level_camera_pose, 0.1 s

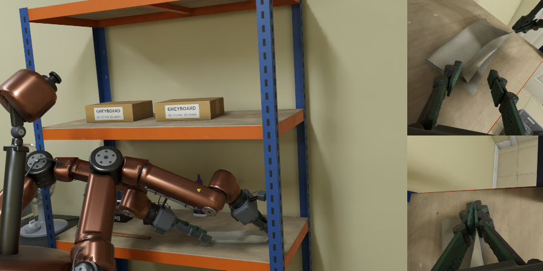R 193 558 1479, 61 74 27, -5 38 -92, 1. L -43 566 1535, 83 53 19, 25 -4 -97, 54. Camera 603, -1 14 99, 100 7 0
R548640620561574527495538408001 L489641634583553519525496403054

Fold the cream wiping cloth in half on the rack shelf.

R548640620561574527495538408000 L489642634583553519525496403055
